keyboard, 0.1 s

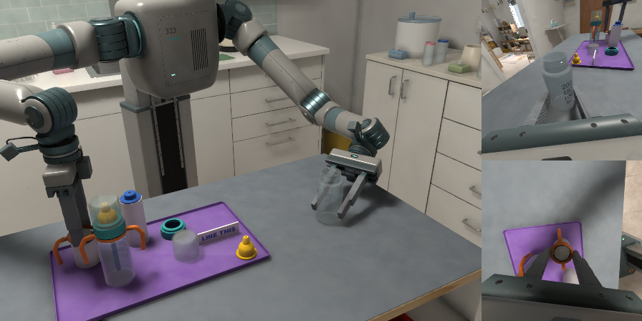R -348 481 701, 0 100 0, -18 0 98, 57. L 184 530 829, -56 41 -72, -79 0 62, 57. Base. Camera 563, -2 43 90, 100 4 0

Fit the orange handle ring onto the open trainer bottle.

R> r21 x4 L> x4
